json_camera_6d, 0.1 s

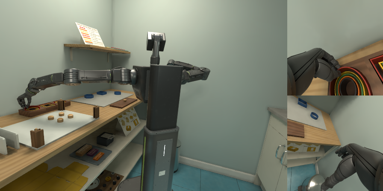R 189 -137 1510, -6 97 21, -40 -22 89, 81, tips 13 -10 103, 18 89 104, 3 90 105, -11 90 102, -24 88 86. L -819 78 1060, -12 96 24, 99 12 2, 1, tips 12 -31 104, 20 -45 105, 5 -44 105, -8 -36 47, -18 -35 43. Base. Camera 406, 6 -97 -22
{"right": {"position": [0.189, -0.137, 1.510], "rotation": [-0.916, 0.030, -0.399, -0.396, -0.220, 0.892], "gripper": 0.081, "thumb": [0.013, -0.010, 0.103], "index": [0.018, 0.089, 0.104], "middle": [0.003, 0.090, 0.105], "ring": [-0.011, 0.090, 0.102], "little": [-0.024, 0.088, 0.086]}, "left": {"position": [-0.819, 0.078, 1.060], "rotation": [0.013, -0.240, 0.971, 0.993, 0.118, 0.016], "gripper": 0.001, "thumb": [0.012, -0.031, 0.104], "index": [0.020, -0.045, 0.105], "middle": [0.005, -0.044, 0.105], "ring": [-0.008, -0.036, 0.047], "little": [-0.018, -0.035, 0.043]}, "base": [0.000, 0.000, 0.000]}

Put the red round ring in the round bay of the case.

{"right": {"position": [0.189, -0.137, 1.510], "rotation": [-0.916, 0.029, -0.399, -0.396, -0.219, 0.892], "gripper": 0.081, "thumb": [0.013, -0.010, 0.103], "index": [0.018, 0.089, 0.104], "middle": [0.003, 0.090, 0.105], "ring": [-0.011, 0.090, 0.102], "little": [-0.024, 0.088, 0.086]}, "left": {"position": [-0.819, 0.078, 1.060], "rotation": [0.013, -0.240, 0.971, 0.993, 0.118, 0.016], "gripper": 0.018, "thumb": [0.012, -0.022, 0.104], "index": [0.020, -0.054, 0.105], "middle": [0.005, -0.053, 0.105], "ring": [-0.008, -0.035, 0.050], "little": [-0.018, -0.033, 0.047]}, "base": [0.000, 0.000, 0.000]}
